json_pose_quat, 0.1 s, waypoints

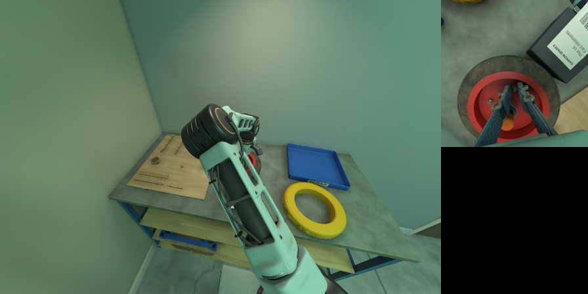R 553 134 986, 0 0 -100, -90 44 -1, 19. Base. Camera 3 151 1593, 74 14 -65, 19 -98 0
{"arm": {"position": [0.553, 0.134, 0.986], "rotation": [0.001, -0.530, 0.848, -0.003], "gripper": 0.019}, "base": [0.000, 0.000, 0.000]}

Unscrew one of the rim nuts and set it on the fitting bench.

{"arm": {"position": [0.552, 0.133, 0.986], "rotation": [0.002, -0.208, 0.978, -0.004]}, "base": [-0.001, 0.000, 0.001]}
